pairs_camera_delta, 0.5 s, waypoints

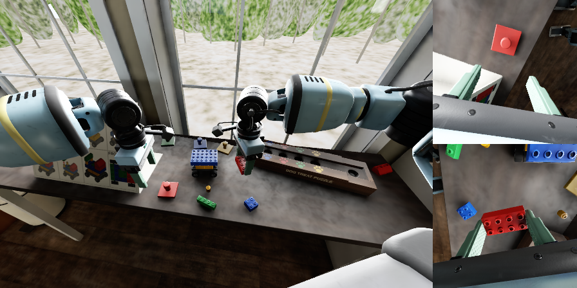R 88 61 513, 1 75 66, -25 -64 73, 62. L -204 83 470, -1 74 67, -1 67 -74, 75. Base. Camera 1291, 0 -74 -67

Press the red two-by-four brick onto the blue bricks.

R: position x=-132 y=-44 z=+28 rotation rx=+0.3 ry=+9.6 rz=+9.4 grip=-10 | L: position x=+0 y=+0 z=+0 | base forward=+0 left=+0 turn_left=+0.0
